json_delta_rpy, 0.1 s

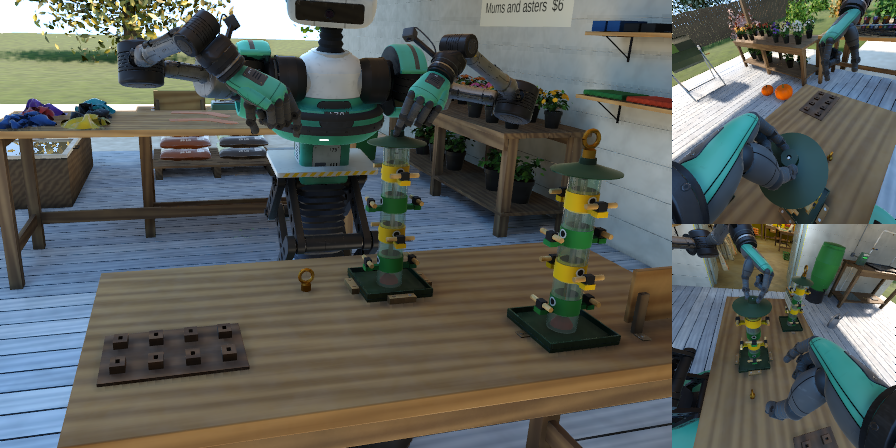R 480 -218 363, -37 21 -90, 50 87 0, 45, tips 15 6 125, 15 88 126, 7 43 74, -10 40 66, -21 39 59. L 448 45 353, -20 -39 -90, -87 50 -2, 14, tips 15 -24 125, 16 -60 126, 7 -45 63, -10 -42 56, -22 -41 51. Base. Camera 1602 -411 546, -92 26 -31, 26 96 3

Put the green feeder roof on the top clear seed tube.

{"left": {"position": {"x": -0.6, "y": 0.7, "z": -3.8}, "grip": 0.00}}
